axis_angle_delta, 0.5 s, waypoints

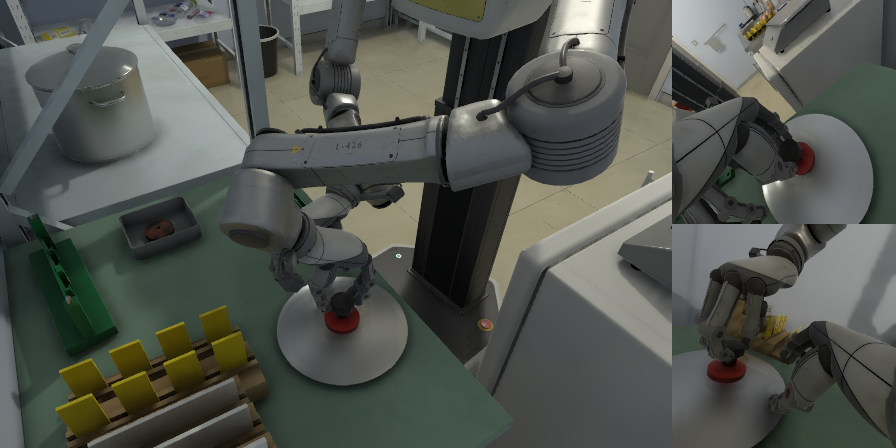R 551 168 888, 47 35 -81, 87 -7 48, 61, tips 12 12 134, 25 90 136, 6 89 135, -11 90 131. L 545 252 911, 0 0 -100, 98 -19 0, 32, tips 14 -24 134, 26 -73 136, 7 -71 135, -11 -47 60. Base. Camera 841 613 1476, -46 -59 -66, -78 62 0

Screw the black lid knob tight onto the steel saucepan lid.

right position: 0.1 -0.1 -0.5; rotation: -0.75 -0.64 -0.18 0.5; gripper: 7.3; thumb: -0.2 -1.2 -0.1; ring: 0.0 0.0 0.0
left position: 0.0 0.0 1.6; rotation: 0.01 0.00 1.00 48.2; gripper: 4.6; thumb: -0.1 0.7 0.0; index: 0.0 -0.9 0.0; middle: 0.0 -1.0 0.0; ring: 0.0 0.2 0.5
base: 0.0 0.0 0.0
